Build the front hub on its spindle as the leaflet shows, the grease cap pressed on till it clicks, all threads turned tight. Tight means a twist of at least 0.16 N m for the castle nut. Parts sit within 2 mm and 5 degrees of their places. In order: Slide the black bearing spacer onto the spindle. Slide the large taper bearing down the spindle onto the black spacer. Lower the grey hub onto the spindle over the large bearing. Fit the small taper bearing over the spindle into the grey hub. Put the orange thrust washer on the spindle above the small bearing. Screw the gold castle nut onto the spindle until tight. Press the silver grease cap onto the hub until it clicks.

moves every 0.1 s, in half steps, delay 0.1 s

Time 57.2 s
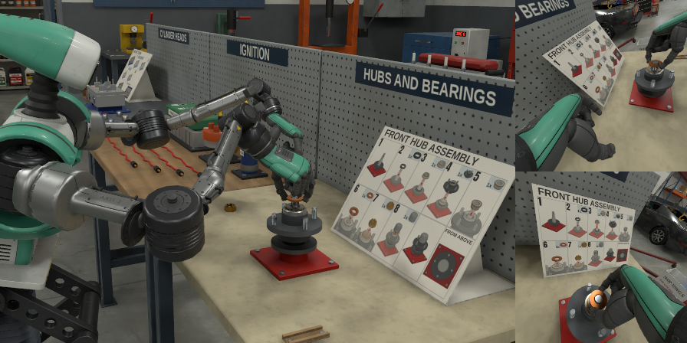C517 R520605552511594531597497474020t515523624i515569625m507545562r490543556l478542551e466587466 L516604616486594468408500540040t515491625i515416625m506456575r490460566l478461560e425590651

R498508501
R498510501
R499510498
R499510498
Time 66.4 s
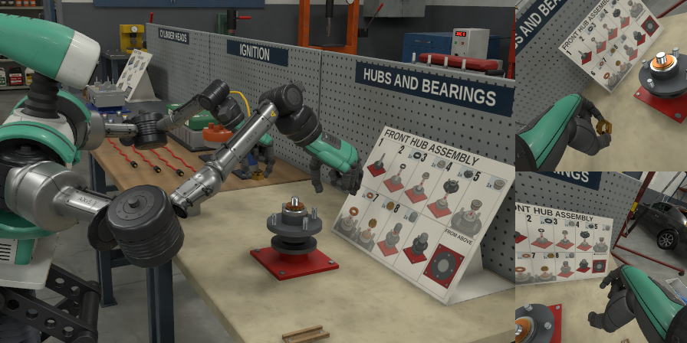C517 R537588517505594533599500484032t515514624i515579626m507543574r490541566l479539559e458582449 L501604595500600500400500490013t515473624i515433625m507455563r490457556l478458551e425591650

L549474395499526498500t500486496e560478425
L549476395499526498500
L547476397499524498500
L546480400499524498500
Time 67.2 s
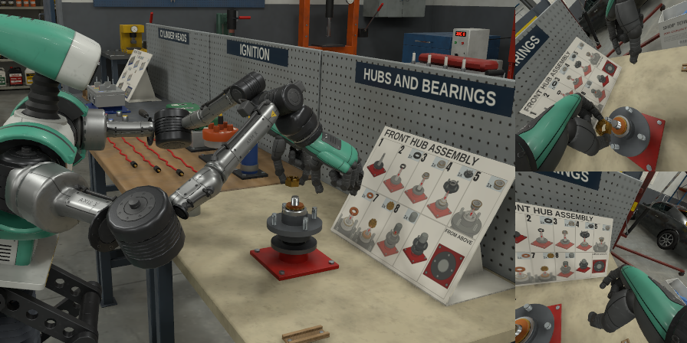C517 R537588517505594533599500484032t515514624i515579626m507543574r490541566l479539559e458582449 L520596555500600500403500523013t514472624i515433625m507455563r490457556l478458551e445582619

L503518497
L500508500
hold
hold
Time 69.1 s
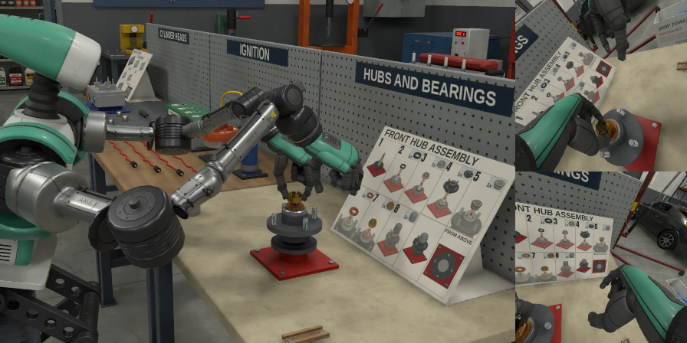C517 R537588518505594533599500484032t515514624i515579626m507543574r490541566l479539559e458582449 L520604552500600500403500525013t513473624i515433625m507455563r490457556l478458551e445587618

L499498498t504486497
hold
L499498498
hold
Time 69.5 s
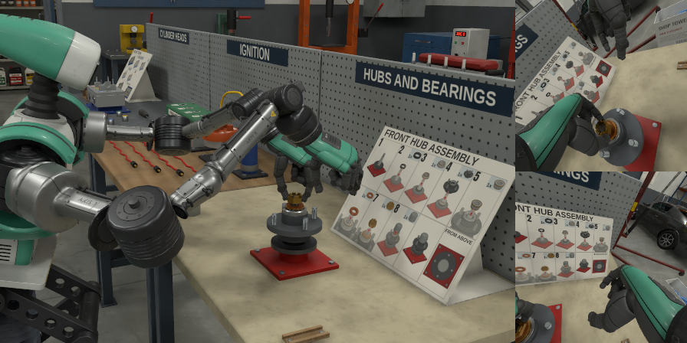C517 R537588518505594533599500484032t515514624i515579626m507543574r490541566l479539559e458582449 L521604552500600500403500525013t513473624i515433625m507455563r490457556l478458551e445587618

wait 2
L502500495t503490498i502510498
L507500495t501497500i501503500
L519500506t500500499i500499500
L532500516t500500499i499497500
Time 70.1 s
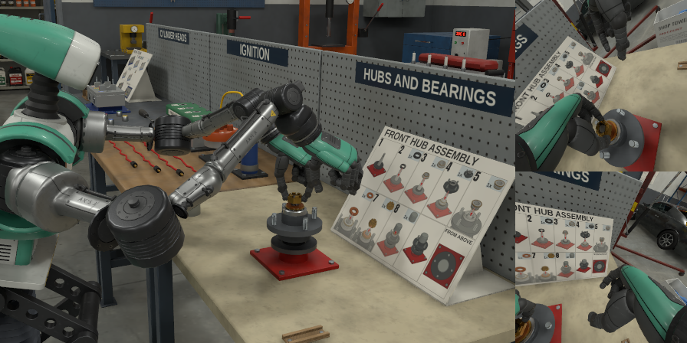C517 R537588518505594533599500484032t515514624i515579626m507543574r490541566l479539559e458582449 L521604552500600500403500525016t513475625i515434625m507455563r490457556l478458551e445587618

L544500516t500499499i500496500
L550500503t499495499i500496500
L545500483t502497499i500493500m500501502r500501502l500501501
L531498469t506497499m500501506r500502504l500502503
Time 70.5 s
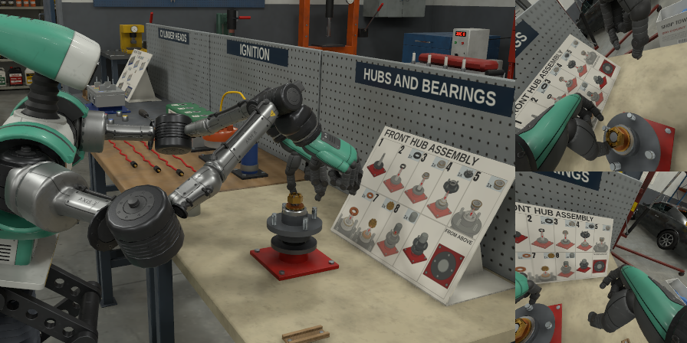C517 R537588518505594533599500484032t515514624i515579626m507543574r490541566l479539559e458582449 L529605555500600500403500525026t508483624i515430625m507455563r490457556l478458551e446585615

L513498459t508499500m500502507r500503505l501502506
L494498455t510500501m500501507r500501506l501501503
L476500464t510504501i500499500m499500506
L465500479t509507501r500499503l500500502
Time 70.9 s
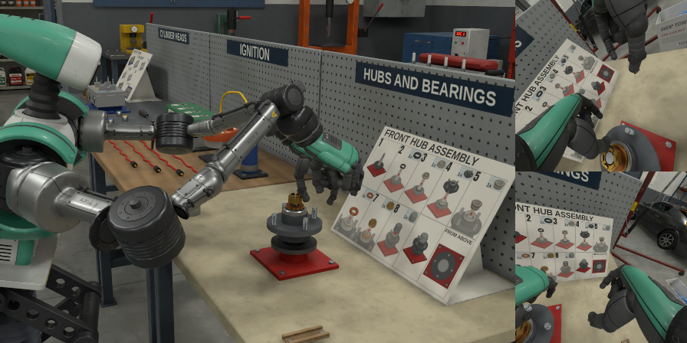C517 R537588517505594533599501484032t515514624i515579626m507543574r490541566l479539559e458582449 L531605547500600500403500525021t514477623i515425625m507457571r490459562l478460556e448583608

L463502499t503505501r500500502l500500502
L466502512t498502500r500500502
L476500526t495500500l500500502
L486498533r500501501
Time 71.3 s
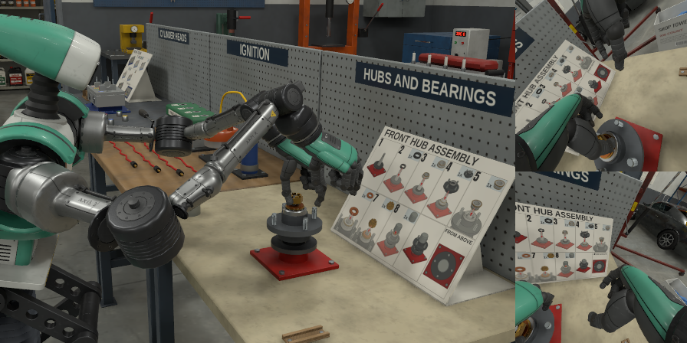C517 R537588517505594533599500484032t515514624i515579626m507543574r490541566l479539559e458582449 L524605547501600500403501525028t518483624i515424625m506457574r490459565l478460557e447586611

L504498535
L521500533l501501501
L534500522t496497500e503486497
L541500508t495493500
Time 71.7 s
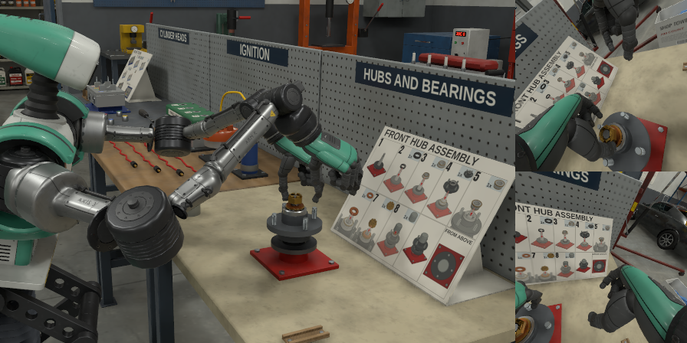C517 R537588517505594534599500484032t515514624i515579626m507543574r490541566l479539559e458582449 L525605553500600500403500525035t518490625i515424625m506457574r490460566l479461559e446587616

L539500490t496488500
L530500472t500485499
L513498459t505486499
L496498455t509490500
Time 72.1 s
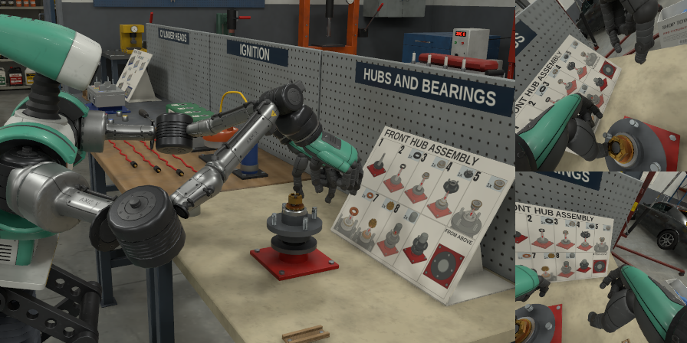C517 R537588518505594533599500484032t515514624i515579626m507543574r490541566l479539559e458582449 L532605552500600500403500525026t507481623i515424625m506457574r490460566l479461559e447584611

L477500461t510497501
L468500476t509502501
L464500496t502505501
L466500512t499507500
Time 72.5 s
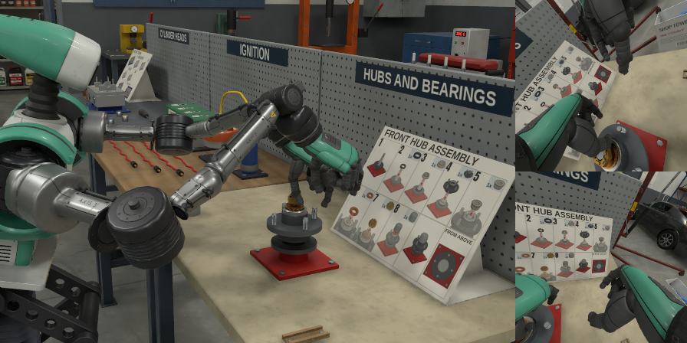C517 R537588517505594534599500484032t515514624i515579626m507543574r490541566l479539559e458582449 L528605545500600500403500525020t517476624i515424625m506457574r490460566l479461559e447584608

L476500526
L488500532t498504500
L505500537
L519500535t495502500
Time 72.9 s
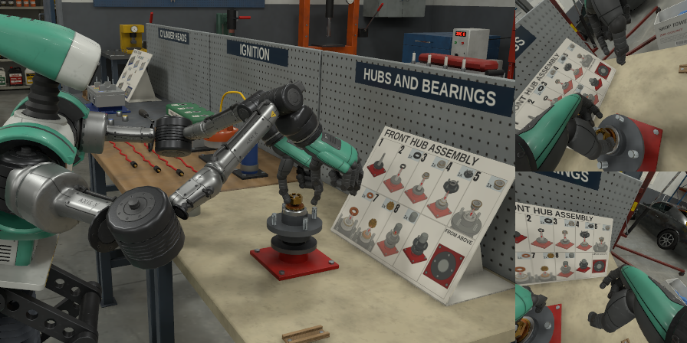C517 R537588517505594534599500484032t515514624i515579626m507543574r490541566l479539559e458582449 L523605550501600500403501525027t519483624i515424625m506457574r490460566l479461559e446587615

L534500524
L541500508t494495500
L538500488t496490500
L530500472t500486500
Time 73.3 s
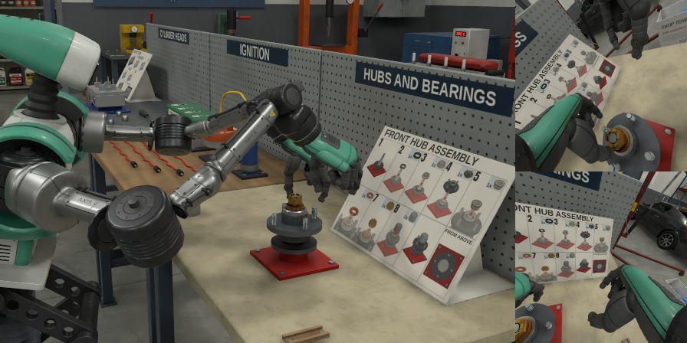C517 R537588518505594533599500484032t515514624i515579626m507543574r490541566l479539559e458582449 L529605554500600500403500525037t510493624i515424625m506457574r490460566l479461559e446586614

L515498460t505485500
L496498455t510488500
L477500461t511495500e501496491
L467500474t510501501
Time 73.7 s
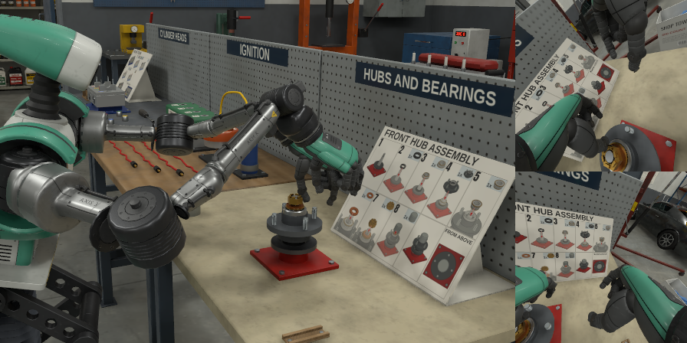C517 R537588517505594533599501484032t515514624i515579626m507543574r490541566l479539559e458582449 L531605548500600500403500525019t511474623i515424625m506457574r490460566l479461559e447584608

L464500496t505505501
L466502512t500506501
L476502528t497506500
L488500532
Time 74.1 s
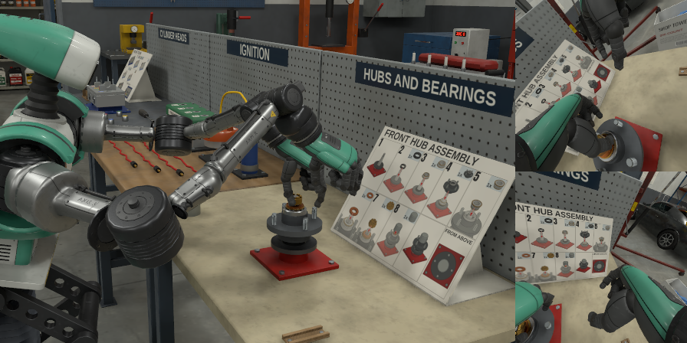C517 R537588517505594533599501484032t515514624i515579626m507543574r490541566l479539559e458582449 L524605547501600500403501525024t517479624i515424625m506457574r490460566l479461559e447585612

L504500535t497503500
L519498534t495502500
L534498524
L542500510t494495499
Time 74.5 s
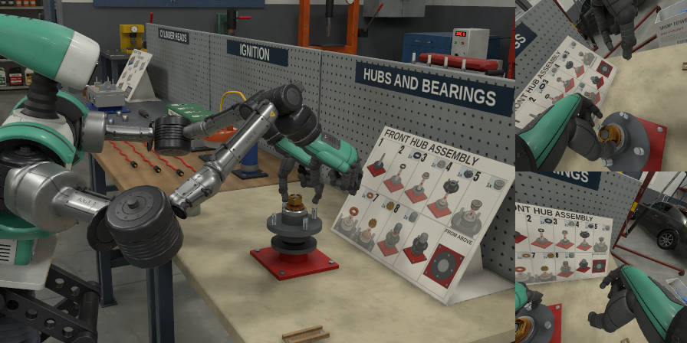C517 R537588517505594534599500484032t515514624i515579626m507543574r490541566l479539559e458582449 L525605553500600500403500525034t518490625i515424625m506457574r490460566l479461559e446587616

L539498490t495489499
L530498472t500486499
L514498458t505486500
L496498455t509489500
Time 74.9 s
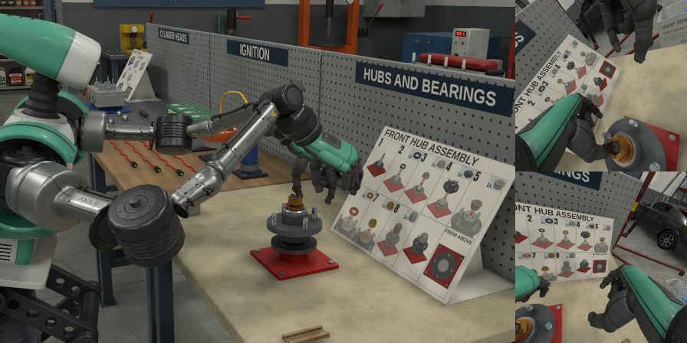C517 R537588518505594533599500484032t515514624i515579626m507543574r490541566l479539559e458582449 L532606552500600500403500525029t505484623i515424625m506457574r490460566l479461559e447584611

L477500461t511496501
L466500476t510502501
L464500496t505505501
L466500512t500506501e494508534
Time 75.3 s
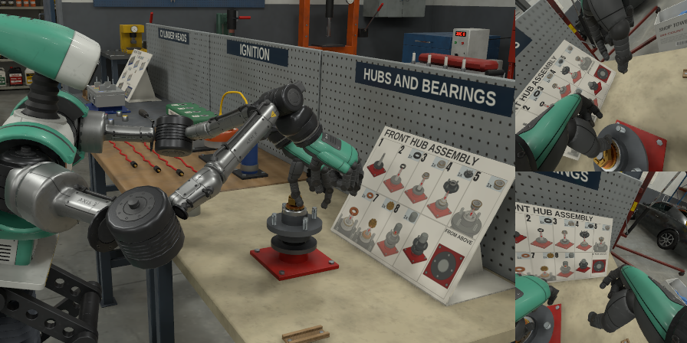C517 R537588517505594534599500484032t515514624i515579626m507543574r490541566l479539559e458582449 L528606545500600500403500525021t517476624i515424625m506457574r490460566l479461559e447585608

L467502527t497506501
L470500534
L482500526
hold
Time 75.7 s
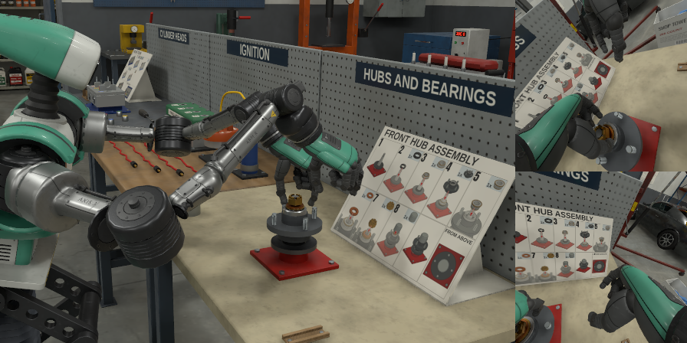C517 R537588517505594534599500484032t515514624i515579626m507543574r490541566l479539559e458582449 L521606551501600500403501525027t515482625i515424625m506457574r490460566l479461559e445587616

hold
hold
L500498500
hold
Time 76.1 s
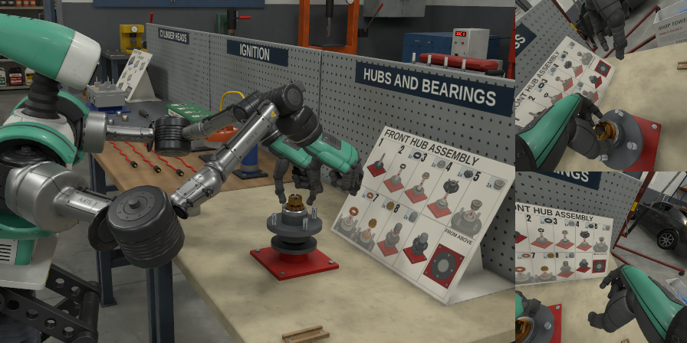C517 R537588517505594533599501484032t515514624i515579626m507543574r490541566l479539559e458582449 L521606551500600500403500525027t515483625i515424625m506457574r490460566l479461559e445587618

L499496503
hold
hold
hold
L517494511
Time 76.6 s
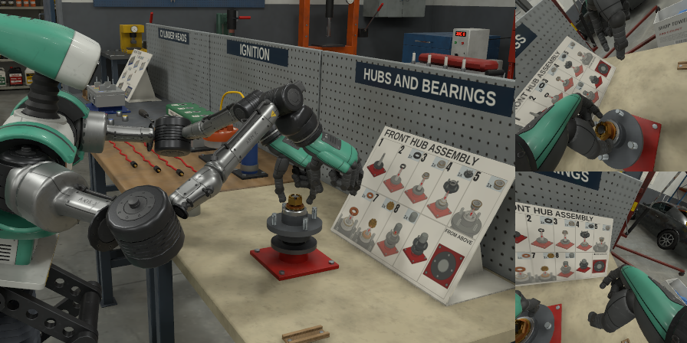C517 R537588517505594533599500484032t515514624i515579626m507543574r490541566l479539559e458582449 L521605552500600500403500525027t515483625i515424625m506457574r490460566l479461559e445587618

L535490519
L544490516
L543494501t499496499
L537496484t500491499
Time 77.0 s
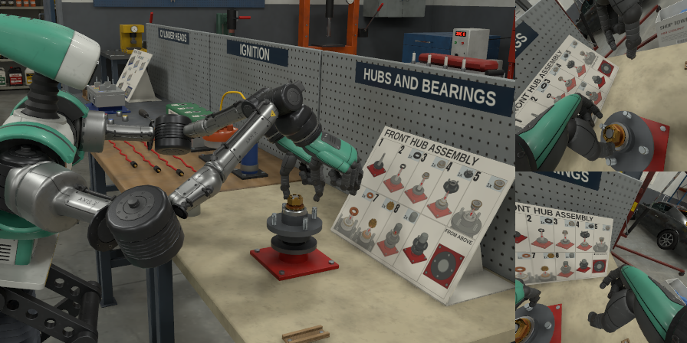C517 R537588518505594533599500484032t515514624i515579626m507543574r490541566l479539559e458582449 L526604554500600500403500525035t515491625i515424625m506457574r490460566l479461559e446585616

L528498471t503488499
L513500459t507488499
L497500456t510490500
L477500460t512494500
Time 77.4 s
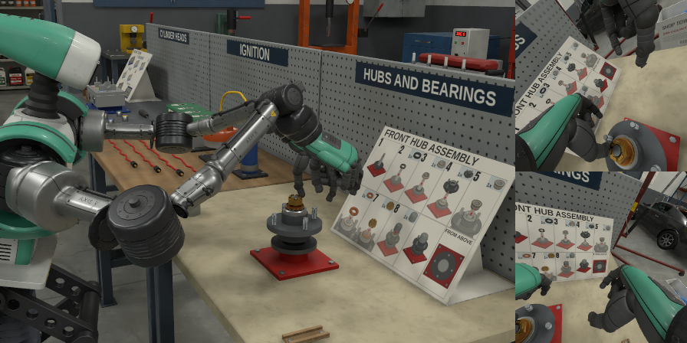C517 R537588518505594533599500484032t515514624i515579626m507543574r490541566l479539559e458582449 L532604551500600500403500525027t506482623i515424625m506457574r490460566l479461559e447583609

L466502476t507500501
L463500497t500504501
L466502512t497505501
L476500526e493506539
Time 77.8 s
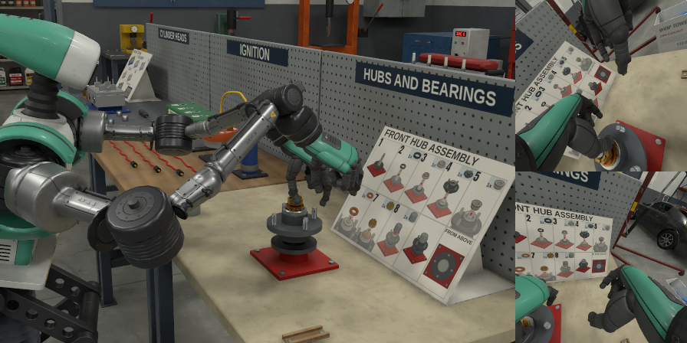C517 R537588517505594534599500484032t515514624i515579626m507543574r490541566l479539559e458582449 L527604545500600500403500525023t518478624i515424625m506457574r490460566l479461559e447584609

L487500535t498503500
L505500537
L521500533t495502500
L534500524
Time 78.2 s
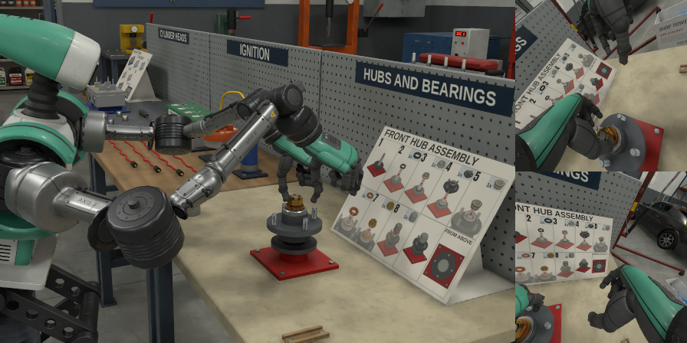C517 R537588517505594534599500484032t515514624i515579626m507543574r490541566l479539559e458582449 L524604551501600500403501525029t519484624i515424625m506457574r490460566l479461559e446586616

L540502511t494495499
L539504490t496490499
L530502472t500487499
L513500461t504488500
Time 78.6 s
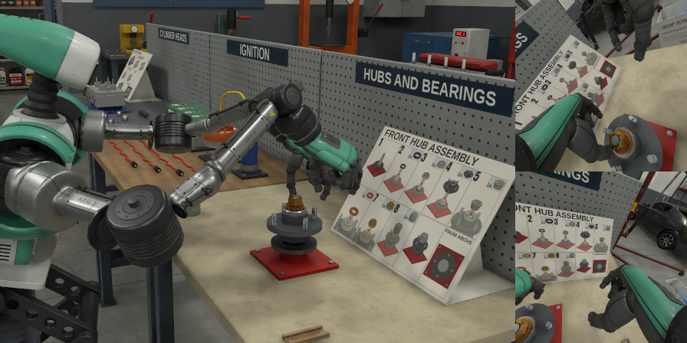C517 R537588518505594533599500484032t515514624i515579626m507543574r490541566l479539559e458582449 L530604554500600500403500525035t509490624i515424625m506457574r490460566l479461559e446584613

L497500456t508490500
L479500461t511494501
L467502474t510500501
L464500496t503504501
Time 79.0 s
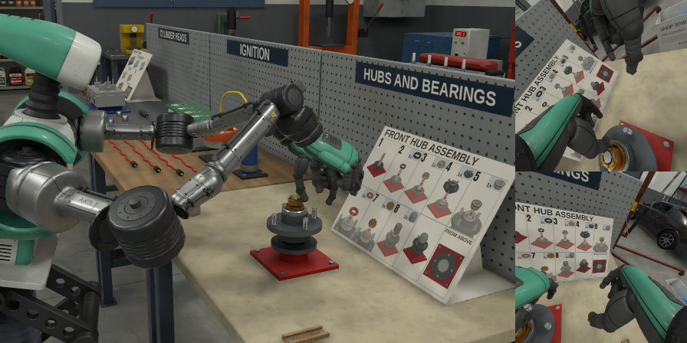C517 R537588517505594533599501484032t515514624i515579626m507543574r490541566l479539559e458582449 L530605547500600500403500525021t513477623i515424625m506457574r490460566l479461559e447583607

L466500512t500506501
L476500528
L487500535
L505500537t497502500
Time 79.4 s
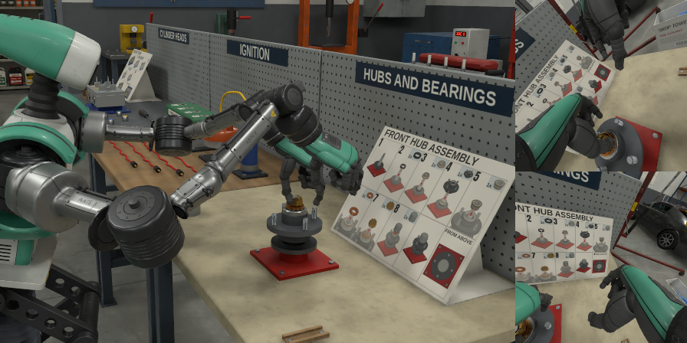C517 R537588517505594533599500484032t515514624i515579626m507543574r490541566l479539559e458582449 L524604548501600500403501525025t517481625i515424625m506457574r490460566l479461559e446586613

L521500533
L534500522t494499499
L540502509t494495499
L539502490t495490499
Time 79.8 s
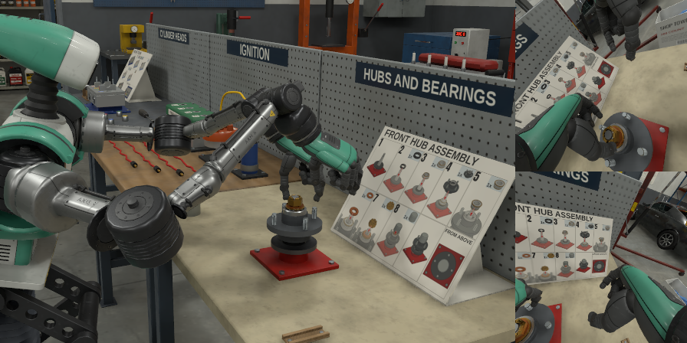C517 R537588517505594533599500484032t515514624i515579626m507543574r490541566l479539559e458582449 L526604554500600500403500525036t517491625i515424625m506457574r490460566l479461559e446586615

L533502473t499487499
L518502461t503483499e507484467
L499502456t509485500
L479502461t513491501
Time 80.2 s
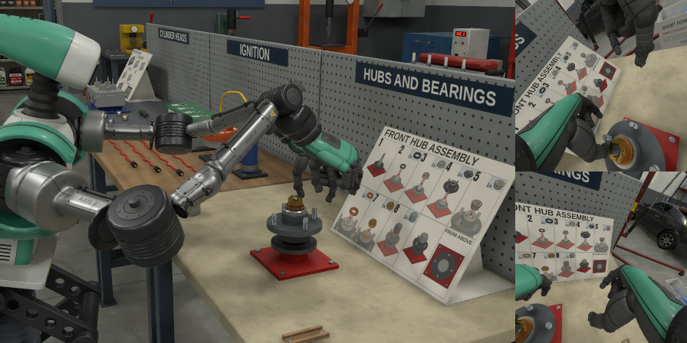C517 R537588518505594533599500484032t515514624i515579626m507543574r490541566l479539559e458582449 L532604551500600500403500525028t504484623i515424625m506457574r490460566l479461559e447583609

L467500468
L458500479t520496502
L455500489t523502503
L471504519t515510502
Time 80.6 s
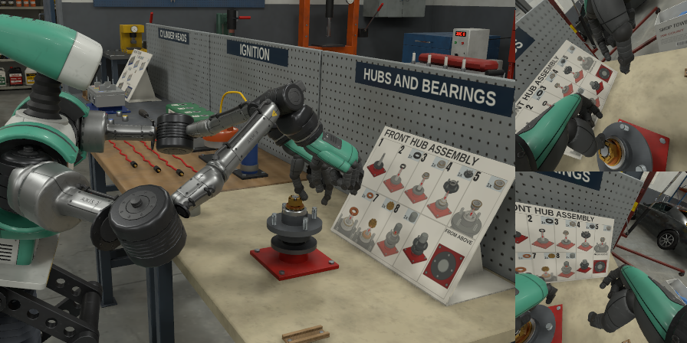C517 R537588518505594533599501484032t515514624i515579626m507543574r490541566l479539559e458582449 L527604547500600500403500526013t511468622i515424625m506457574r490460566l479461559e447584610

L487500535t505510502
L506500538t496508501
L520500531t492505500
L534500522t490505500
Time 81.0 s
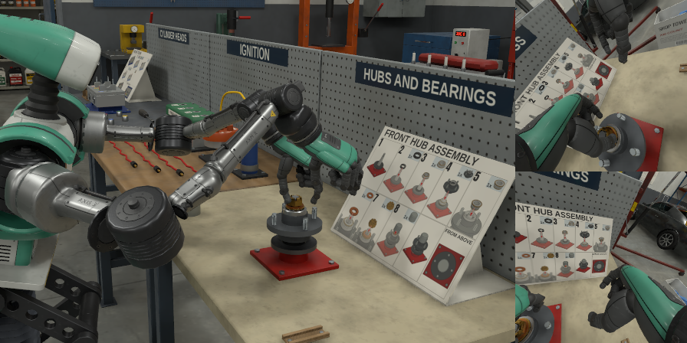C517 R537588517505594533599500484032t515514624i515579626m507543574r490541566l479539559e458582449 L524605551501600499403501525024t526479624i515424625m506457574r490460566l479461559e446586616

L540502515t484502500
L540504504t482498500
L535506491t480491500
L525506482t479484500
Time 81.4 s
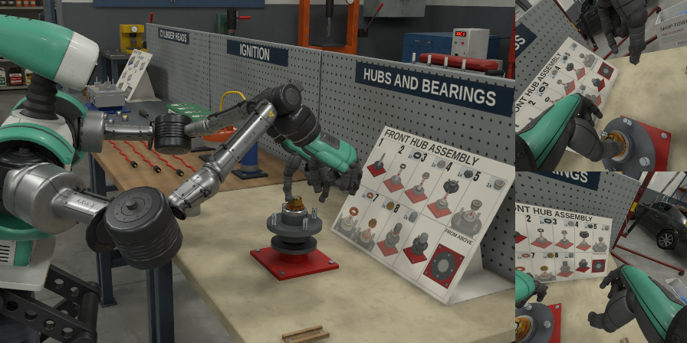C517 R536588517505594534599500484032t515514624i515579626m507543574r490541566l479539559e458582449 L528604551500600499403500525041t529496624i515424625m506457574r490460566l479461559e447584612

L511504477t478477499
L495504481501502497500t481473498
L481506488t482473496
L472508504t487476496
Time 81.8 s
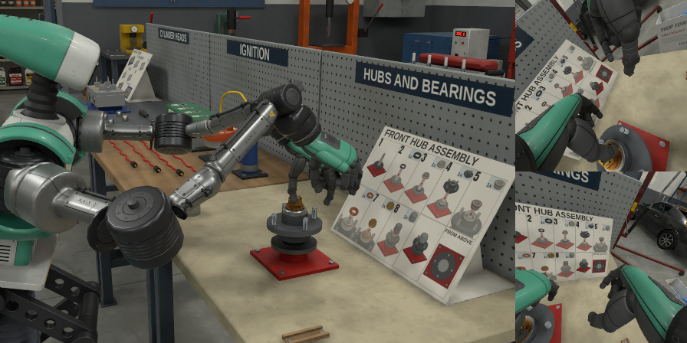C517 R537588517505594534599500484032t515514624i515579626m507543574r490541566l479539559e458582449 L529604546500600500403500524036t515491625i515424625m506457574r490460566l479461559e447583607

L469506520e493510539
L473504536t492490497
L476502545t492498499
L487504539t490506500
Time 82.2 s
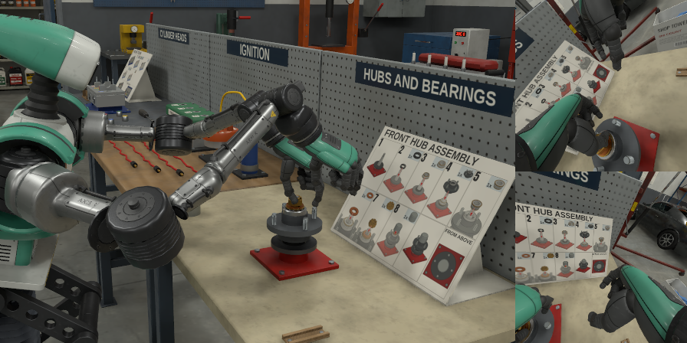C517 R537588517505594534599500484032t515514624i515579626m507543574r490541566l479539559e458582449 L523605546501600499403501525011t514466621i515424625m506457574r490460566l479461559e446585613

Lt488510501
L504504518t486513501
Lt485514501
L507506514t487514501
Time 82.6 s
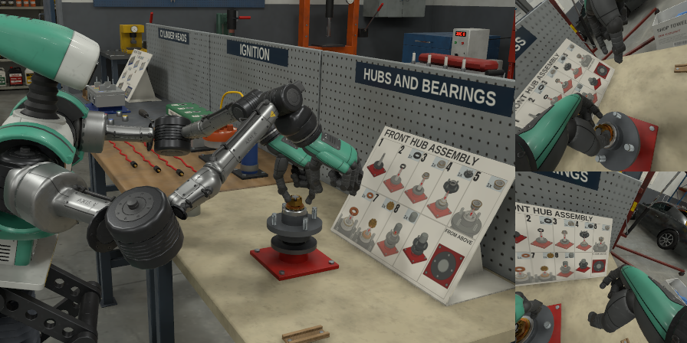C517 R537588517505594534599500484032t515514624i515579626m507543574r490541566l479539559e458582449 L521604550501600499403501525015t515471622i515424625m506457574r490460566l479461559e445587617

L520500514t498508501
L534496517t509503501
L540496511t511500501
L540498498t509498500
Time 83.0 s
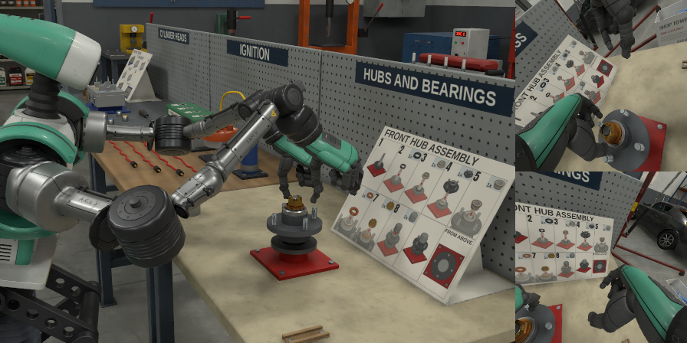C517 R537588518505594533599500484032t515514624i515579626m507543574r490541566l479539559e458582449 L525605554500600500403500525029t505485624i515424625m506457574r490460566l479461559e445586617

L534498483t506496500
L528500471t507490500
L515500460t509484500
L502500454t512478500
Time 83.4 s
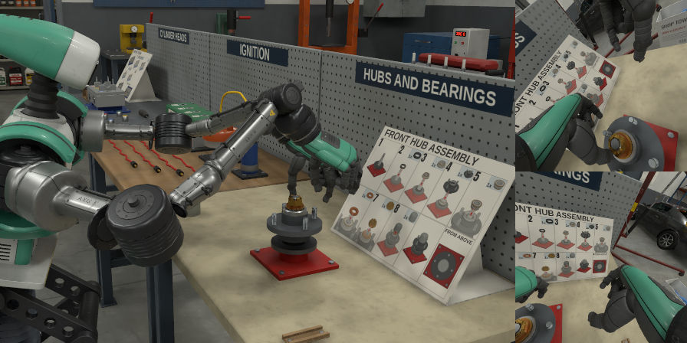C517 R537588518505594533599500484032t515514624i515579626m507543574r490541566l479539559e458582449 L531605553499600500403499525043t507499623i515424625m506457574r490460566l479461559e447584611

L486506456t517474500
L470506460t523476500
L460504472t527474500
L458504484t533477500
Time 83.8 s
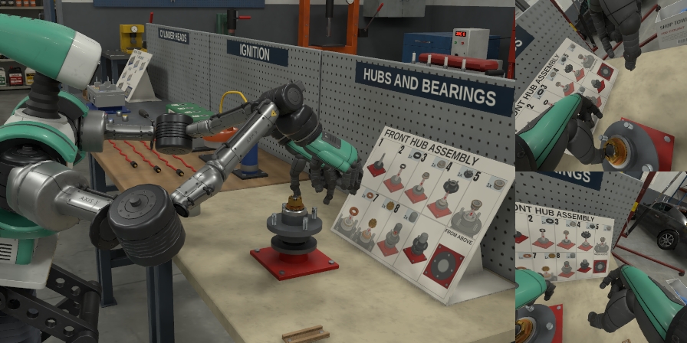C517 R537588519505594533599500484032t515514624i515579626m507543574r490541566l479539559e458582449 L529605550500600501403500526033t493488621i515424625m506457574r490460566l479461559e447584609

L466504495t535485500
L477506502t535492501e493508528
L494506507t533498501
L507506506t532503502
